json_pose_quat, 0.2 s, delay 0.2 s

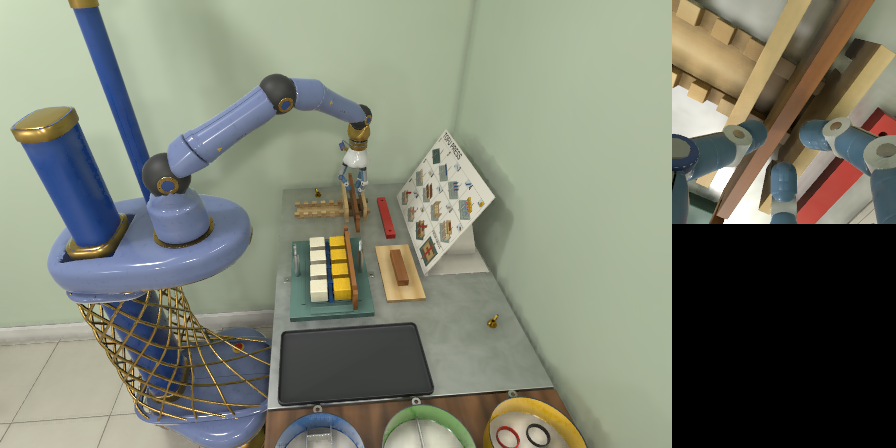R 563 280 96, -5 0 -100, 100 -2 -5, 25, tips 0 -21 147, 18 10 147, -18 10 146. Base. Camera 420 -879 817, 5 80 -60, 100 -8 -2
{"arm": {"position": [0.563, 0.280, 0.096], "rotation": [0.018, -0.714, -0.699, 0.019], "gripper": 0.025, "thumb": [0.000, -0.021, 0.147], "index": [0.018, 0.010, 0.147], "middle": [-0.018, 0.010, 0.146]}, "base": [0.000, 0.000, 0.000]}

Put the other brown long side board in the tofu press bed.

{"arm": {"position": [0.563, 0.277, 0.068], "gripper": 0.026, "middle": [-0.018, 0.010, 0.147]}}
